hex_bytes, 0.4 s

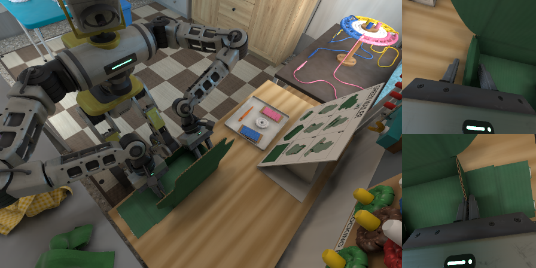R -99 669 222, 31 90 -31, -71 0 -71, 3. L 60 657 356, 45 76 -46, -72 0 -70, 45. Base. Camera 687, 5 82 57, 100 -6 0

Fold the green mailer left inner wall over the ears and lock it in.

800800800800800800F708067F98007EA7F57F2F14800800800
